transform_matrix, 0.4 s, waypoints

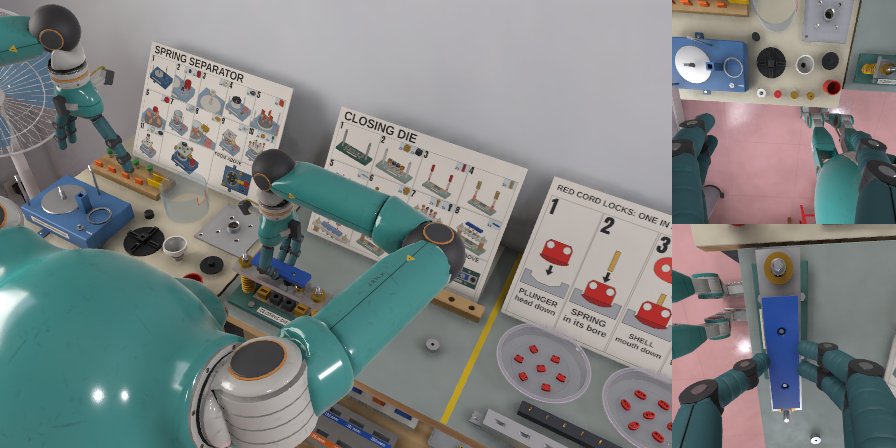R 386 -16 938, 1 0 -100, 100 0 1, 25, tips 0 -22 145, 12 20 146, -12 20 146. L 309 320 1128, 0 0 -100, 0 -100 0, 126, tips 0 75 145, 12 -74 147, -12 -74 147. Base. Camera -233 -458 1794, 63 33 -70, 49 -87 3
right matrix: 0.005 1.000 0.005 0.386 1.000 -0.005 -0.002 -0.016 -0.002 0.005 -1.000 0.938; gripper: 0.025; thumb: 0.000 -0.022 0.145; index: 0.012 0.020 0.146; middle: -0.012 0.020 0.146
left matrix: 1.000 0.001 0.004 0.309 0.001 -1.000 -0.002 0.320 0.004 0.002 -1.000 1.128; gripper: 0.126; thumb: 0.000 0.075 0.145; index: 0.012 -0.074 0.147; middle: -0.012 -0.074 0.147
base: 0.000 0.000 0.000

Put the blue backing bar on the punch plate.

right matrix: 0.005 1.000 0.005 0.386 1.000 -0.005 -0.002 -0.015 -0.002 0.005 -1.000 0.926; gripper: 0.010; thumb: 0.000 -0.009 0.141; index: 0.012 0.011 0.143; middle: -0.012 0.011 0.143
